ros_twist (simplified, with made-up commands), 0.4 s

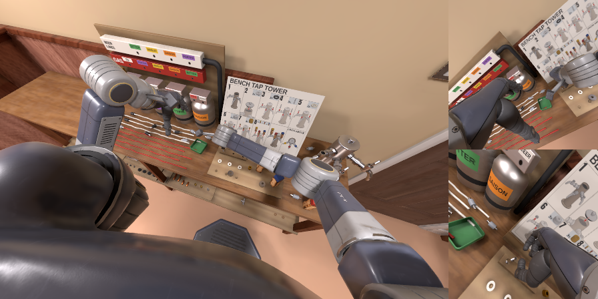R 508 168 881, 0 0 -100, 99 17 0, 9, tips 18 30 106, 18 64 108, 6 43 74, -10 40 66, -22 39 59. L 382 296 1131, 0 0 -100, -100 0 0, 96, tips 15 12 123, 21 -106 124, 4 -106 125, -13 -107 122, -28 -104 102. Base. Camera 99 25 1507, 50 18 -85, 33 -94 0

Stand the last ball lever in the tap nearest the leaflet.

right_twist: {linear: {x: 0.001, y: 0.000, z: -0.071}, angular: {x: 0.00, y: 0.00, z: 0.00}}
right_gripper: {position: 0.010}
right_thumb: {thumb_x: 0.000, thumb_y: 0.000, thumb_z: 0.000}
right_index: {index_x: 0.000, index_y: 0.000, index_z: 0.000}
right_middle: {middle_x: 0.000, middle_y: 0.000, middle_z: 0.000}
right_ring: {ring_x: 0.000, ring_y: 0.000, ring_z: 0.000}
right_little: {little_x: 0.000, little_y: 0.000, little_z: 0.000}
left_twist: {linear: {x: 0.000, y: 0.000, z: 0.000}, angular: {x: 0.00, y: 0.00, z: 0.00}}
left_gripper: {position: 0.096}
left_thumb: {thumb_x: 0.000, thumb_y: 0.000, thumb_z: 0.000}
left_index: {index_x: 0.000, index_y: 0.000, index_z: 0.000}
left_middle: {middle_x: 0.000, middle_y: 0.000, middle_z: 0.000}
left_ring: {ring_x: 0.000, ring_y: 0.000, ring_z: 0.000}
left_little: {little_x: 0.000, little_y: 0.000, little_z: 0.000}
cmd_vel: {linear: {x: 0.000, y: 0.000}, angular: {z: 0.000}}
